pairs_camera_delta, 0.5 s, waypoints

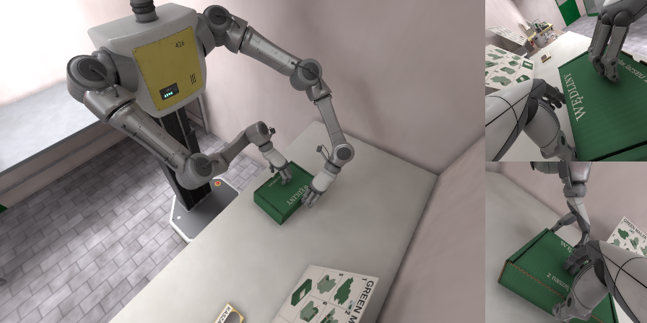R 172 60 1018, 12 70 71, 66 48 -58, 66, tips 12 10 134, 25 92 135, 7 92 134, -11 92 131. L 303 142 972, -1 60 80, 65 -61 46, 92, tips 10 3 134, 25 -105 136, 6 -105 135, -12 -106 132. Base. Camera 1723, -5 -64 -77

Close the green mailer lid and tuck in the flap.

R: position x=-2 y=-14 z=-16 rotation rx=+0.4 ry=-0.3 rz=+0.2 grip=-2 thumb thumb_x=-1 thumb_y=+0 thumb_z=+0 index index_x=+0 index_y=-1 index_z=+1 middle middle_x=+0 middle_y=-3 middle_z=+1 ring ring_x=+0 ring_y=+0 ring_z=+0 | L: position x=+8 y=-10 z=-14 rotation rx=+0.0 ry=-0.2 rz=-0.1 grip=+1 thumb thumb_x=+0 thumb_y=+0 thumb_z=+0 index index_x=+0 index_y=+0 index_z=+0 middle middle_x=+0 middle_y=+0 middle_z=+0 ring ring_x=+0 ring_y=+0 ring_z=+0
